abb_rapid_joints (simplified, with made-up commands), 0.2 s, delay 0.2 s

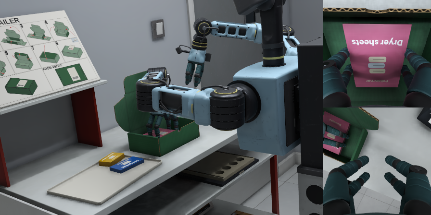R joints 120 51 -99 95 -75 88 -72, 525 -221 1052, 24 11 -97, 43 -90 0, 28, tips 19 -22 131, 19 22 131, -19 22 131, -19 -23 131. L joints 94 3 -93 61 -86 90 148, 532 -19 893, -1 1 -100, 0 100 1, 93, tips 19 54 131, 19 -55 132, -19 -55 132, -19 55 132. Torso joints 610. Base. Camera -554 1180 1412, 65 -72 -25, -76 -65 -11
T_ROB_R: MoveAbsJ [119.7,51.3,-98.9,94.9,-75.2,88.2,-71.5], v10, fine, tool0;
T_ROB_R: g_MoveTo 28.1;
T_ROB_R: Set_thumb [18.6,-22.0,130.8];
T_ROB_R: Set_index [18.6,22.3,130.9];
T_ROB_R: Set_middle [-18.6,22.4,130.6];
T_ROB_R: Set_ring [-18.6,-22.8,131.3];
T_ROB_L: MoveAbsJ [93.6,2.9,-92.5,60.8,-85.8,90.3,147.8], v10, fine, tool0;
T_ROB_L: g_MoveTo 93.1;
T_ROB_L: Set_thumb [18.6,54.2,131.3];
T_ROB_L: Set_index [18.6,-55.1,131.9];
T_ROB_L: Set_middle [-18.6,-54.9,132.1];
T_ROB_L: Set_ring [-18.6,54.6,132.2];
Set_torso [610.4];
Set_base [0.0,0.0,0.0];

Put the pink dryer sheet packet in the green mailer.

T_ROB_R: g_MoveTo 29.0;
T_ROB_R: Set_thumb [18.6,-22.2,130.8];
T_ROB_R: Set_index [18.6,22.9,131.1];
T_ROB_R: Set_middle [-18.6,23.2,131.1];
T_ROB_R: Set_ring [-18.6,-22.7,131.4];
T_ROB_L: MoveAbsJ [91.3,3.2,-93.9,61.3,-87.2,87.6,148.0], v50, fine, tool0;
T_ROB_L: g_MoveTo 90.8;
T_ROB_L: Set_thumb [18.6,55.2,131.3];
T_ROB_L: Set_index [18.6,-56.2,131.9];
T_ROB_L: Set_middle [-18.6,-56.1,132.1];
T_ROB_L: Set_ring [-18.6,55.7,132.2];
